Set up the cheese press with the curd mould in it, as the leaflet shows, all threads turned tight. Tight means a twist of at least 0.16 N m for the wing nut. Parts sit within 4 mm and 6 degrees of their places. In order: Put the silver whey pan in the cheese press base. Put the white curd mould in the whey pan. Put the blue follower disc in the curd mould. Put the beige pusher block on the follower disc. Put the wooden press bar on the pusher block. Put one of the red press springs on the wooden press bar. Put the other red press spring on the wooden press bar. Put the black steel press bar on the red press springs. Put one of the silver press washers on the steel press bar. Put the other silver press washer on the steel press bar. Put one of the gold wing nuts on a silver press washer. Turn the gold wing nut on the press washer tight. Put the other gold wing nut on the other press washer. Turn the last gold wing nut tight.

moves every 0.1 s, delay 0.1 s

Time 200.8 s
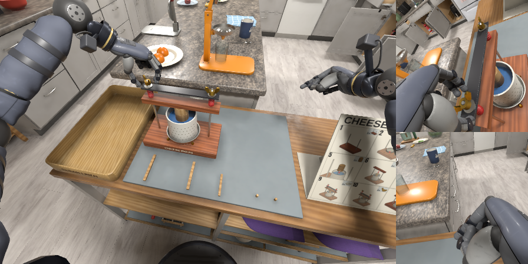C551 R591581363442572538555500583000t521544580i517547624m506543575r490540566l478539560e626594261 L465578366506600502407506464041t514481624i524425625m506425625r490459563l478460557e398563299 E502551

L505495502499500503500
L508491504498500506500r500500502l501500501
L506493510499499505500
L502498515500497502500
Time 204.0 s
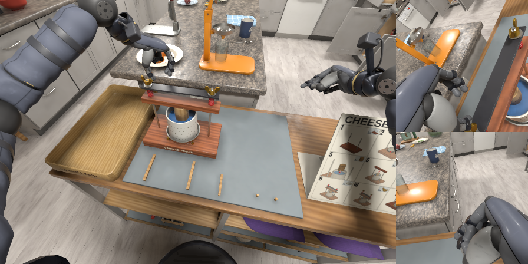C551 R591581363442572538555500583000t521544580i517547624m506543575r490540566l478539560e626594261 L476575369500600500425500434037t511477623i524425625m506425625r490459566l479460559e404558304 E502551

L485501490500496500500t506503501
L482500495500497500500t504505501
L481500502500497500500t501507501e490498492
L482500508500496500500t499507501e493495495
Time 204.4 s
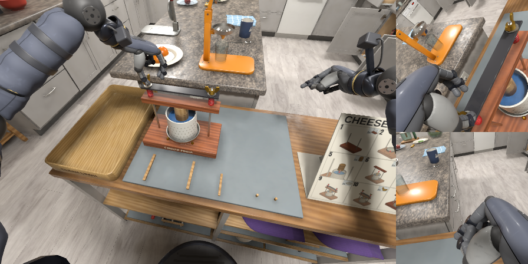C551 R591581363442572538555500583000t521544580i517547624m506543575r490540566l478539560e626594261 L469575366500600500428500430037t519477624i524425625m506425625r490459566l479460559e398559301 E502551

L487501513500496500500t497507500
L492500517500497500500t496505500
L498500518500497500500t495503500
L504500518500497500500t495501500
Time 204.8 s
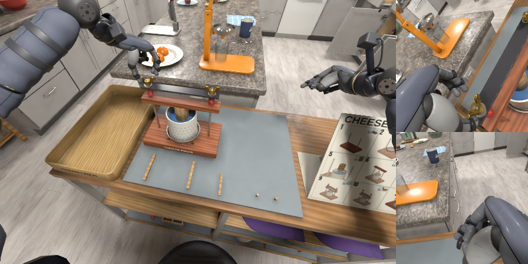C551 R591580363442572538555500583000t521544580i517547624m506543575r490540566l478539560e626594262 L465575372500600500432500426045t519485625i524425625m506425625r490459566l479460559e398557300 E502551

L511500514500497500500t495498499
L515500510500497500500t496496499
L517500504501497500500t497494499
L517500497501497500500t499493500
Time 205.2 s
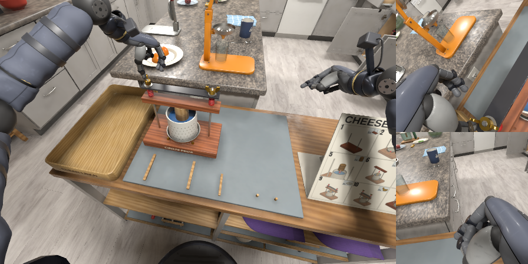C551 R591581363442572538555500583000t521544580i517547624m506543575r490540566l478539560e626594261 L469575377500600500436500423048t513487624i524425625m506425625r490459566l479460559e403557304 E502551

L514500491500497500500t501493500
L511499486500497500500t504493500
L506500483500497500500
L501501482500496500500t507497500
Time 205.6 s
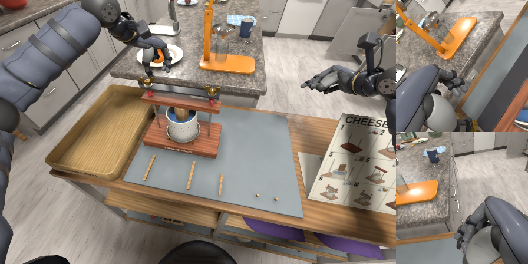C551 R591581363442572538555500583000t521544580i517547624m506543575r490540566l478539560e626594261 L474575373500600501439500420040t510480624i524425625m506425625r490459566l479460559e404557305 E502551

L493501483500496500500t507500501
L487500486500497500500t506503501
L482500492499497500500t503505501
L481501499499497500500t501506501
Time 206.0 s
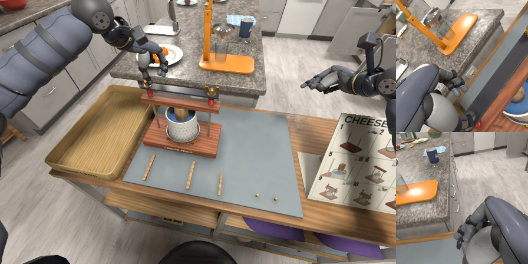C551 R591581363442572538555500583000t521544580i517547624m506543575r490540566l478539560e626594261 L471575367500600501444500417036t518476624i524425625m506425625r490459566l479460559e399557301 E502551

L482501506500496500500t498507501
L484500511500496500500t497506500
L489500515500497500500t496505500
L495500517500497500500t495503500
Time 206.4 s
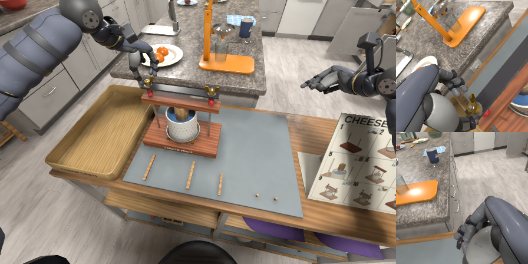C551 R591581363442572538555500583000t521544580i517547624m506543575r490540566l478539560e626594261 L464575370500600500449500414043t519483625i524425625m506425625r490459566l479460559e396557299 E502551

L502500518500497500500t494501500
L508500516500497500500t495498499
L513500512501497500500t496496499
L516500506501497500500t498494499e511496508
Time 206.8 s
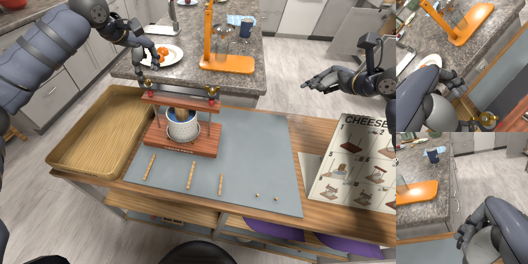C551 R591581363442572538555500583000t521544580i517547624m506543575r490540566l478539560e626594261 L465576377500600500453500412048t514488625i524425625m506425625r490459566l479460559e401557302 E502551

L517500500500497500500t499493500e508494506
L517499494500497500500t502493500e506499504
L513500488500497500500t504493500e502502501
L509500484500497500500t506495500e497500498
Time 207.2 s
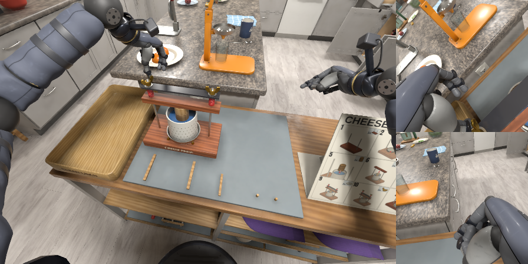C551 R591581363442572538555500583000t521544580i517547624m506543575r490540566l478539560e626594261 L472576376500600500457500410042t510482624i524425625m506425625r490459566l479460559e405556305 E502551

L502501482500496500500t506498500
L495500482500496500500t506501501
L489500486500497500500t505504501
L485501491500497500500t503506501
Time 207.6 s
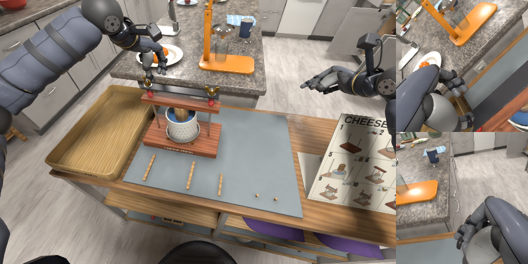C551 R591581363442572538555500583000t521544580i517547624m506543575r490540566l478539560e625594261 L472576369500600500461500408036t516475624i524425625m506425625r490459566l479460559e402556303 E502551

L483501497500496500500t501507501
L483500502t499507500
L489500502500499500500t497506500
Lt495505500
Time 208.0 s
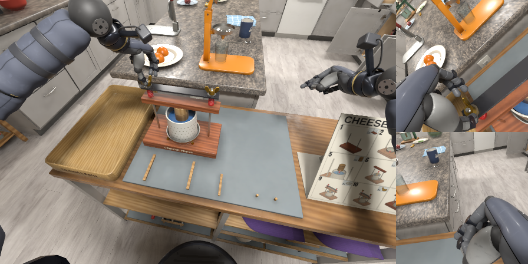C551 R591581363442572538555500583000t521544580i517547624m506543575r490540566l478539560e626594261 L465576369500600500465500406041t520481624i524425625m506425625r490459566l479460559e397557300 E502551

Lt494503500
Lt494502500
Lt495501500
Lt495500500
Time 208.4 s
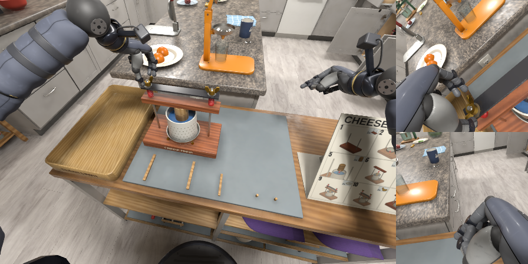C551 R591581363442572538555500583000t521544580i517547624m506543575r490540566l478539560e626594261 L465576369500600500466500406044t516484624i524425625m506425625r490459566l479460559e397557299 E502551

Lt496499500
hold
Lt497498500
hold
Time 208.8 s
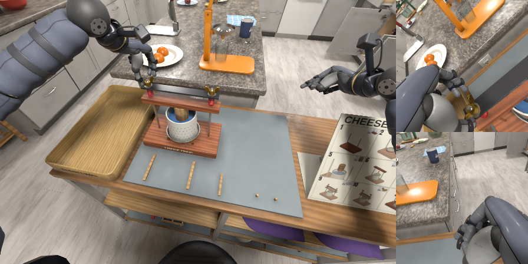C551 R591581363442572538555500583000t521544580i517547624m506543575r490540566l478539560e626594261 L465576369500600500466500406044t514484625i524425625m506425625r490459566l479460559e397557299 E502551

Lt499499500i500504500m500504500
L499500499t501498500i500508500m500508500
Lt501493499i499502500m500502500r500500499
L498500498t501487498i499502499m500502499r500500497l500500498
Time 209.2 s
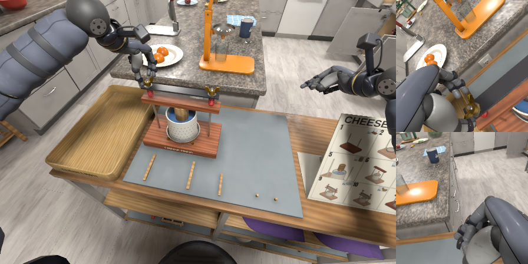C551 R591581363442572538555500583000t521544580i517547624m506543575r490540566l478539560e626594261 L465576368500600500466500406038t515483625i524430625m506430625r490459566l479460559e397557299 E502551

L498500498t501482496i499503498m500503498
L499500498i499505499r500500497l500500497
L499500499t500485496i500507499m500506498r500500497
L499500499m500505499r500500497l501499498
